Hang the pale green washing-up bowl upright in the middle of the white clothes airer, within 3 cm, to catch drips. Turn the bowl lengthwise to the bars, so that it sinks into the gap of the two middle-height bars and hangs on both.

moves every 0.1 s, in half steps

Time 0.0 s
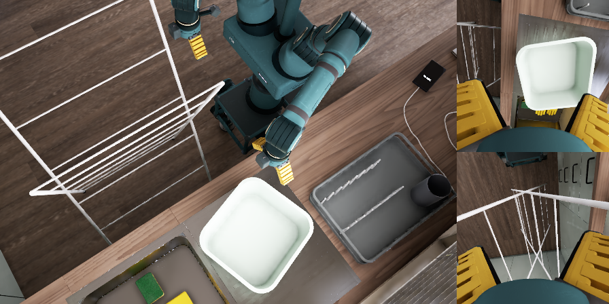C568 R485766444500600500556500417087e507718526 L544774351500600500556500417087e590724422

hold
R501500514500502500500 L503506500497504500500
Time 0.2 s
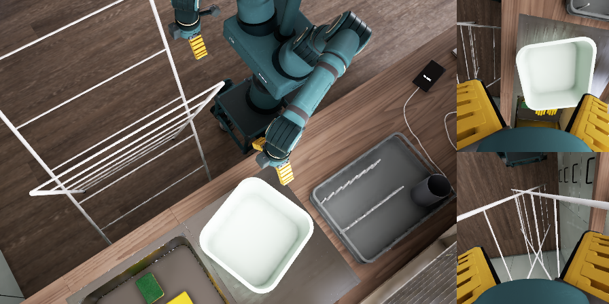C568 R485766444500600500556500417087e507718526 L544774351500600500556500417087e590724422

R499500537500504500500 L508516500494512500496
R499500567500508500500 L516528501492522500500
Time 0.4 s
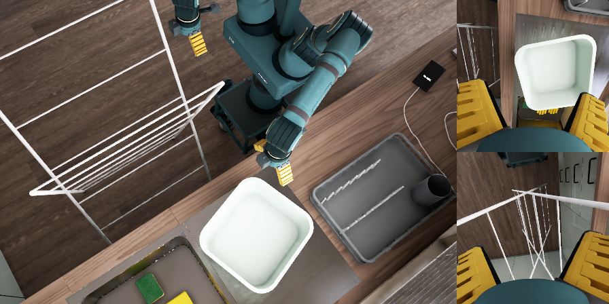C568 R485766449500600500555500416087e507718529 L545776351500600498552498415083e591724423

R500500592500510500500 L520536502486528501496
R499498605500512500500 L523542502483534501500
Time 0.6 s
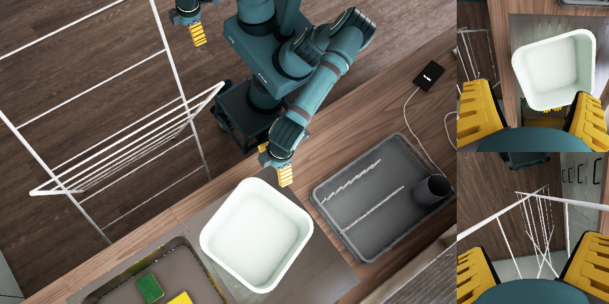C568 R485766459500600500552500414087e509716537 L547781351499600492542493410080e593723424

R499498608500514500500 L526546502483536501497
R499500605500514500500 L525546499483534501500
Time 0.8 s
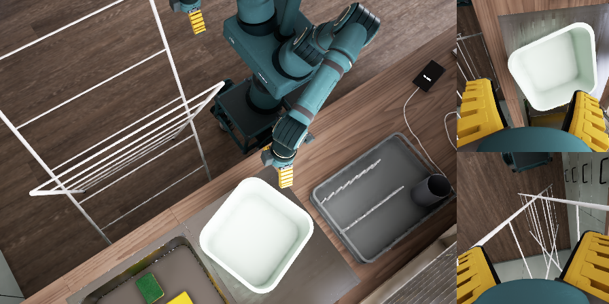C568 R485766470500600499547500412087e512715547 L550785351498599487530488405078e596721427

R499500608501514499500 L524548498483534501497
R498500606501512499500 L524546500483536501500
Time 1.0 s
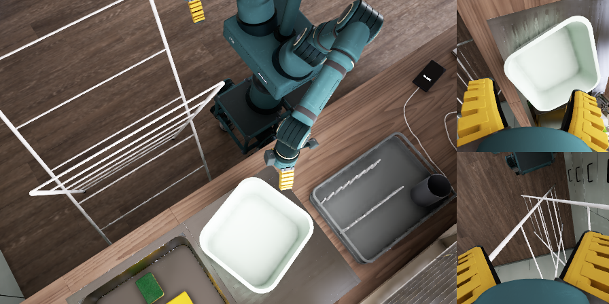C568 R485766481500600499543499410087e515715557 L552790351495598481519483403076e598721429

R497500603501512499500 L524544500483536501497
R500500589501510501500 L525544499483534501500
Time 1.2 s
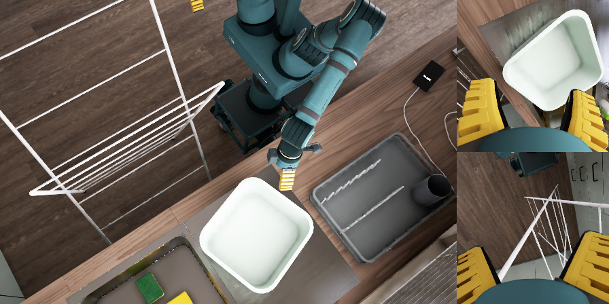C568 R484766488500600499540499408087e519715566 L554794351493597478509478403074e599720430

R500498568501508501500 L525546499483534501496
R500498538 L524546500483534501500
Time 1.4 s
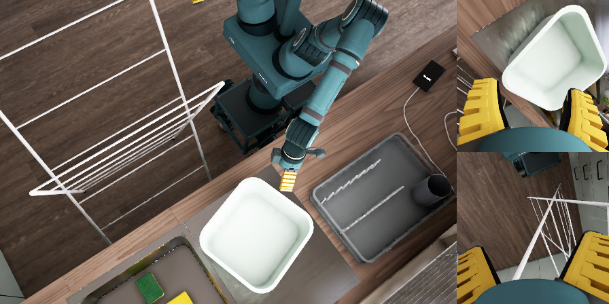C568 R484766497500600499537500407087e523716572 L557799351489595472495471404071e601720432

R499500516501502499500 L524548498484536499497
L524546498484536499500
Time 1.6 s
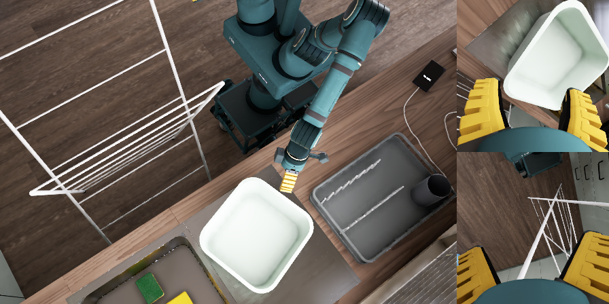C568 R484766498500600500537500407087e524717573 L560804351485594468482466408069e602719432

L524546498483536501496
L521546500485534502500
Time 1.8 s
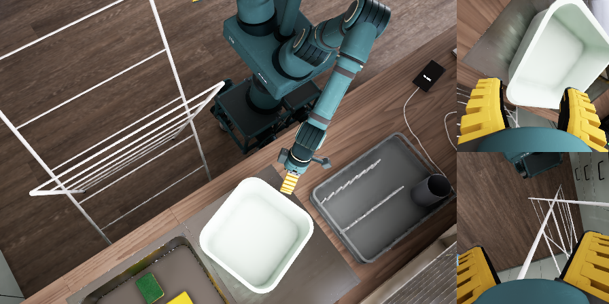C568 R484766498500600500537500407087e523717573 L562809351481592465471460413066e603719432

L523546502485534502496
R500500500 L524546500483534501500
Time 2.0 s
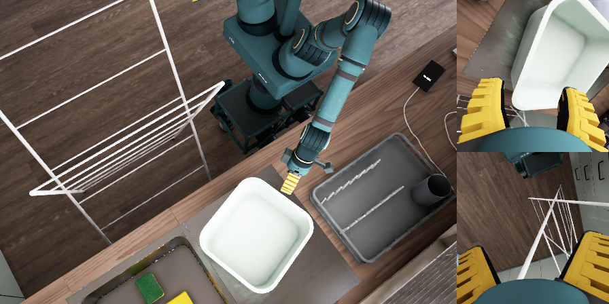C568 R484766498500600500537500407087e523717573 L564814351476589462462456419063e603720432

L523544499483534501500
L520538499486530501500
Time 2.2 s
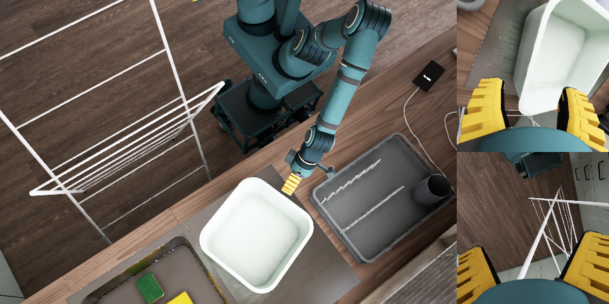C568 R484766498500600500537500407087e523717573 L567818351471587460453451426063e604721430

L514526499490522499500
L508514500493514499500
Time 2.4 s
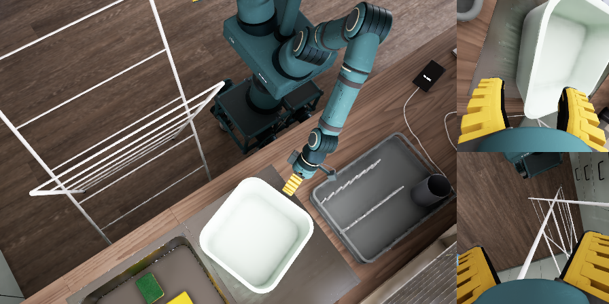C568 R484766498500600500537500407087e523717573 L568821350469586460448449432063e604721429

L503506500497506500497
hold
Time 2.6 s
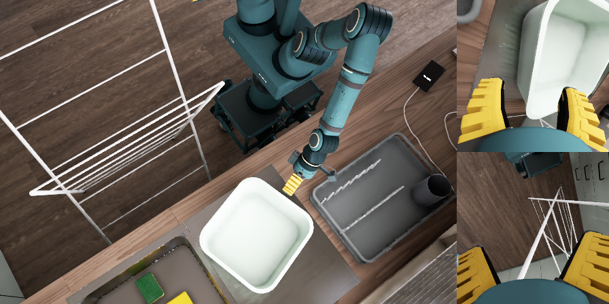C568 R484766498500600500537500407087e523717573 L569821350468586459447448433063e604722429

L500500500
hold
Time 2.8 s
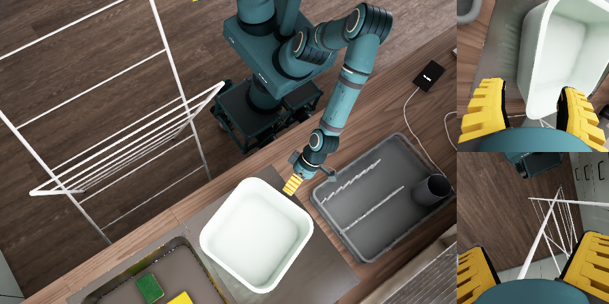C568 R484766498500600500537500407087e523717573 L569821351468586460447449432061e604722429

hold
hold
L493516493500500500496
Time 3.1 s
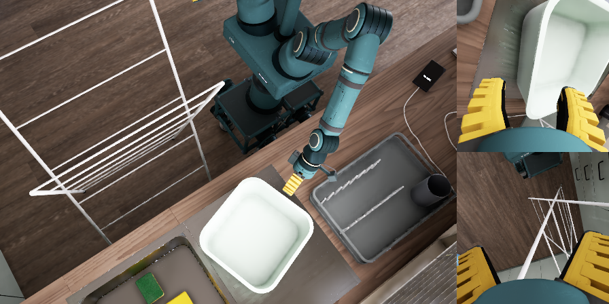C568 R484766498500600500537500407087e523717573 L569821350468586460447448432059e604722429

L487532485
L482546478500500500494
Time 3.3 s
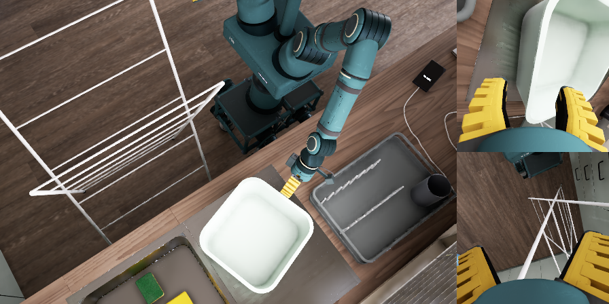C568 R484766498500600500537500407087e523717573 L567824349468586460447449432059e604723426

L482550475500500500489
L482552475
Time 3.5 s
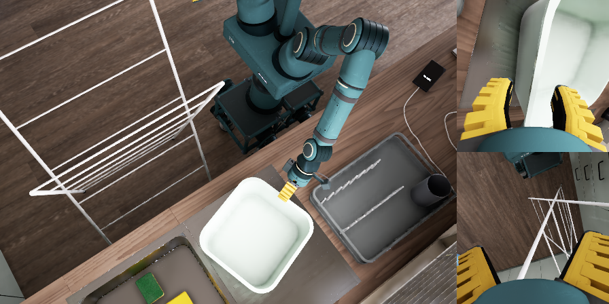C568 R484766498500600500537500407087e523717573 L565831346468586460447449432049e603726420

L481550477500500500496
L482544478
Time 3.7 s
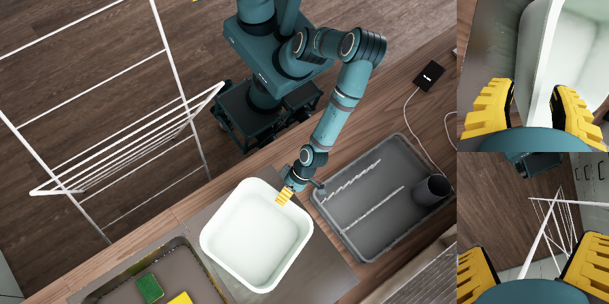C568 R484766498500600500537500407087e523717573 L563836344468586460447449432047e602729415

L485534484
L493520490
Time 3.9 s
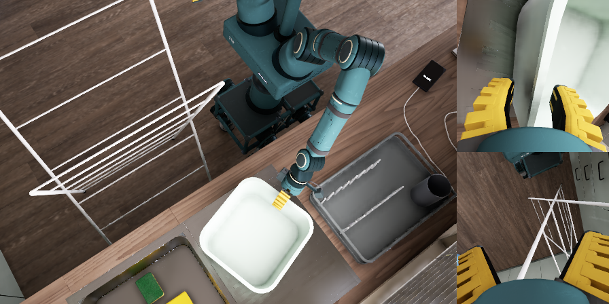C568 R484766498500600500537500407087e523717573 L562839342468586460447449432047e601732412

hold
hold
hold
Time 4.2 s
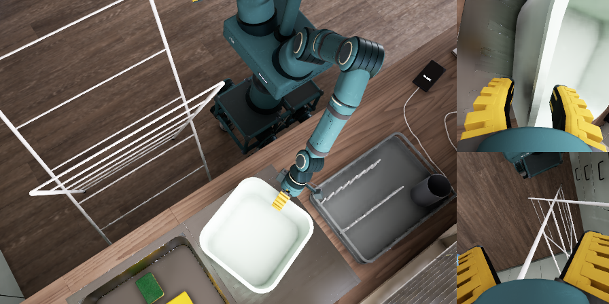C568 R484766498500600500537500407087e523717573 L562839342468586460447449432047e601733411

L500500500500500500460
L500500500500500500460
L500500500500500500460
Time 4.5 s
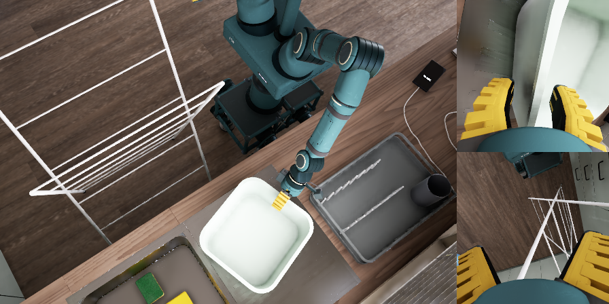C568 R484766498500600500537500407087e523717573 L562839342468586460447449432042e601733411

hold
L500500500500500500467
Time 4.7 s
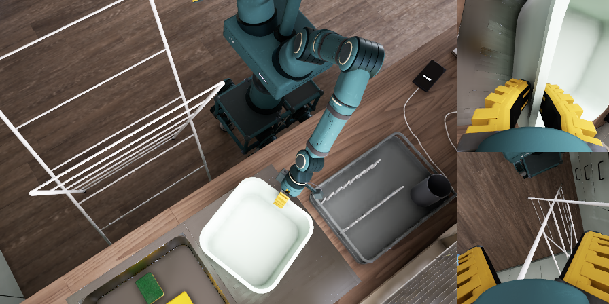C568 R484766498500600500537500407087e523717573 L562839342468586460447449432009e601733411

hold
hold
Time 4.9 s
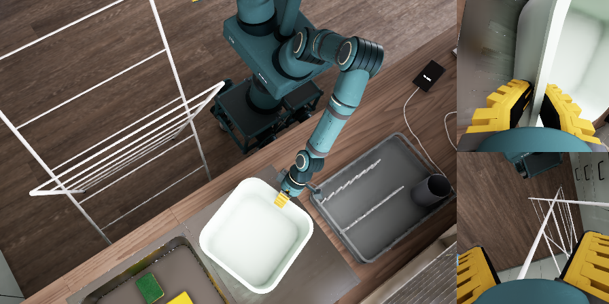C568 R484766498500600500537500407087e523717573 L562839342468586460447449432004e600733411

hold
L500486500
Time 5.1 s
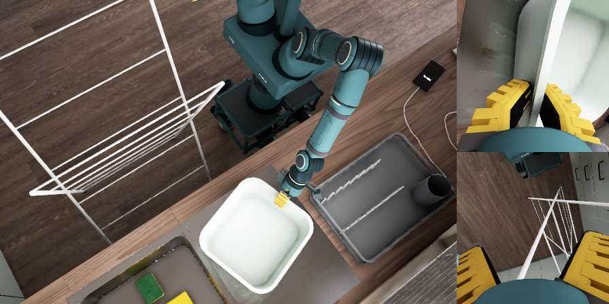C568 R484766498500600500537500407087e523717573 L562839342469586461447450432004e600733411

L500464500
L493432502
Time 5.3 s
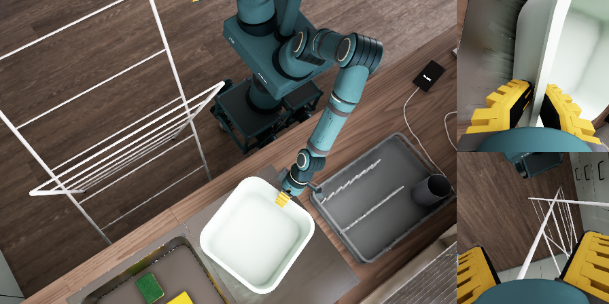C568 R484766498500600500537500407087e523717573 L562835342469587461447450432004e599731413

L485408508
L475396512496500502500
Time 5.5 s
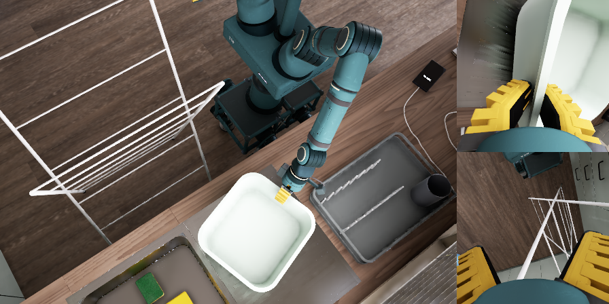C568 R484766498500600500537500407087e523717573 L560825343469587461447450432004e598727418

L467398516
R500500500 L467410516
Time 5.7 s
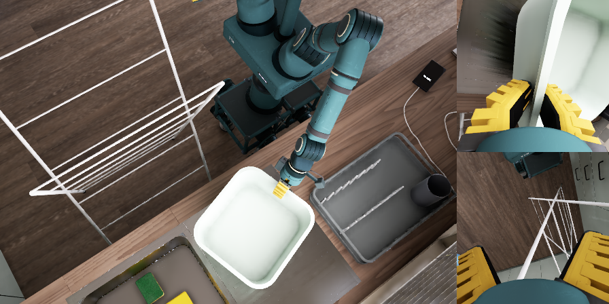C568 R484766498500600500537500407087e523717573 L558818344469586460447450432004e598723425

L475432512
L485456508
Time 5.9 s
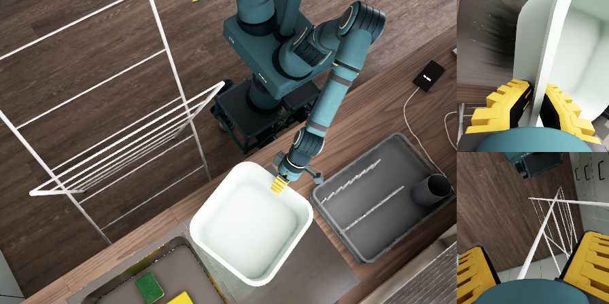C568 R484766498500600500537500407087e523717573 L555810346469586460447450432004e599721428

L492480503
hold
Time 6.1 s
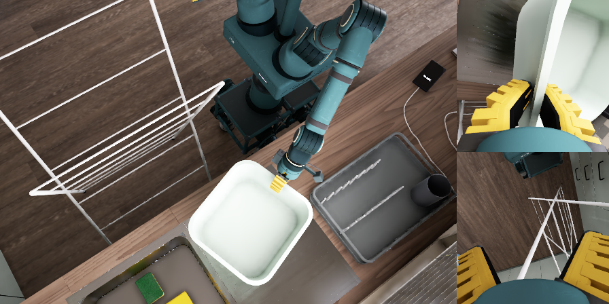C568 R484766498500600500537500407087e523717573 L554808346469586460447450432004e600720430

hold
hold
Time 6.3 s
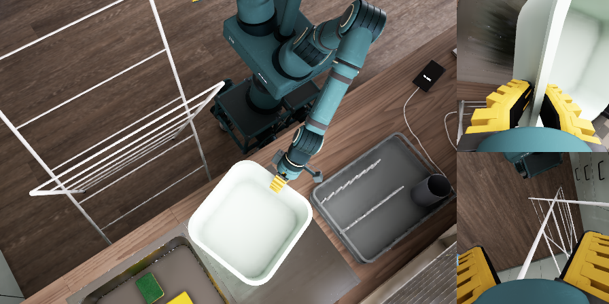C568 R484766498500600500537500407087e523717573 L554808346469586460447450432004e600720430

L489474506497502503500
L477448514496504504500
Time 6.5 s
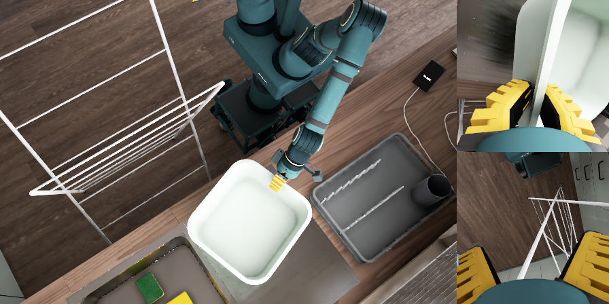C568 R484766498500600500537500407087e523717573 L552805346468586461446449432005e600720430

L461418522494506503500
L456406527496506502500
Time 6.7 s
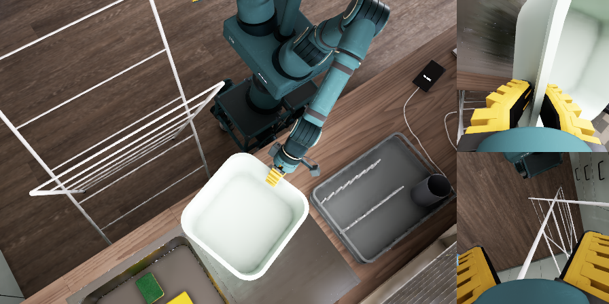C568 R484766498500600500537500407087e523717573 L548797349467586460445449434004e602719433

L450396528497508503500
L450396528499508504500
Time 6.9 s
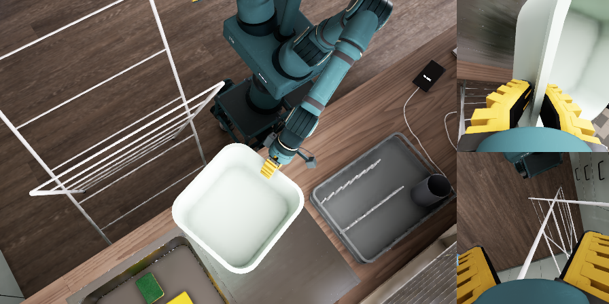C568 R484766498500600500537500407087e523717573 L543786352466586461443449436004e604718437

L449394526497508503500
L450396528497508503500
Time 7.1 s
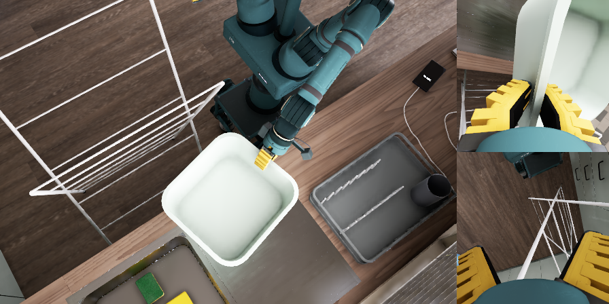C568 R484766498500600500537500407087e523717573 L538776354465586462442449437004e605717439

L450398528497508503500
L450398528497508503500
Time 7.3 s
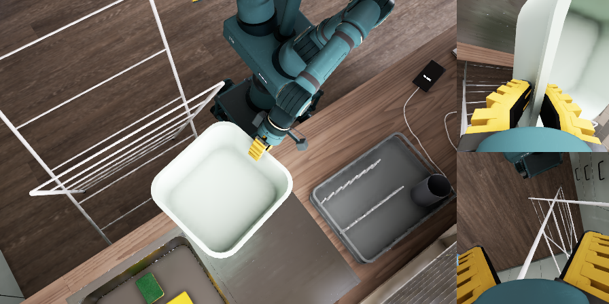C568 R484766498500600500537500407087e523717573 L534768357464586463440448438004e605717440

L449400529497508503500
L446402532497508503500
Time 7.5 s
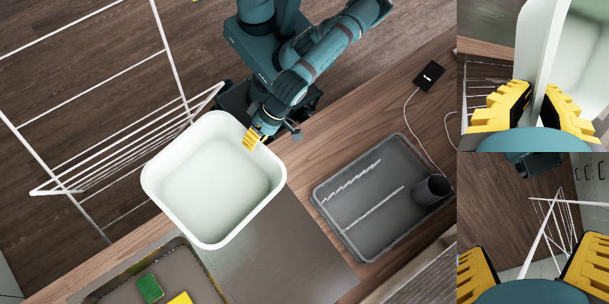C568 R484766498500600500537500407087e523717573 L528755361463586464439448440004e604717440

L438406541497508503500
L433418547497508503500
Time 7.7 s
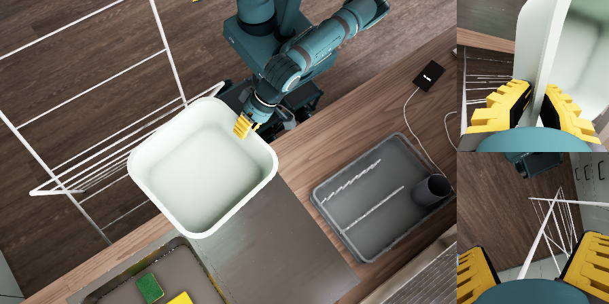C568 R484766498500600500537500407087e523717573 L522746365462586465437448442004e602717439

L426432557497508503500
L421444563497506503500
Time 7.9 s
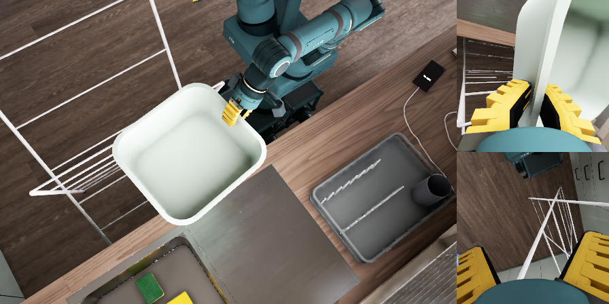C568 R484766498500600500537500407087e523717573 L514739371461585466436448444004e599717438

L417460573497506503500
L414472576499506504500
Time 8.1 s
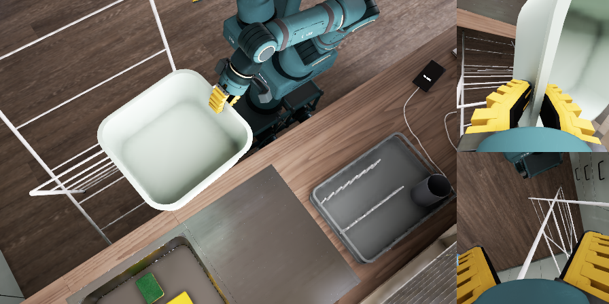C568 R484766498500600500537500407087e523717573 L508736376461585466435448445004e595717437

L413486580499506504500
L416494580
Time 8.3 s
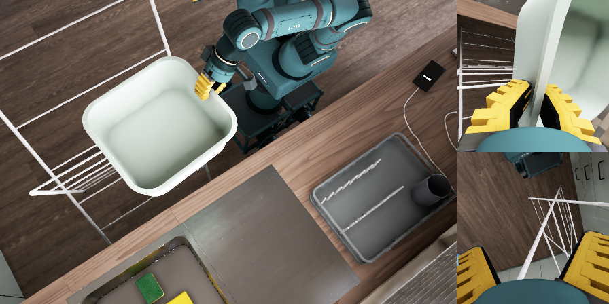C568 R484766498500600500537500407087e523717573 L496735386459585467434448446004e591717437

L416498583499506501500
L416498580
